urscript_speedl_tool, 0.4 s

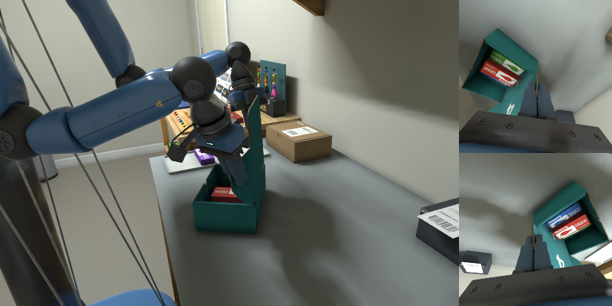R -1 286 575, 28 93 24, -72 4 69, 6. L 54 286 841, 16 93 -33, 94 -4 35, 6. Base. Camera 449, -2 38 93, 100 6 0

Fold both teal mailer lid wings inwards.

speedl(in_tool([-0.001, 0.034, 0.003, 0.27, -0.05, 0.64]), a=5) # right
rq_move(254) # right
speedl(in_tool([-0.001, -0.036, 0.004, -0.27, -0.04, -0.64]), a=5) # left
rq_move(254) # left
set_base([0.000, 0.000, 0.000])
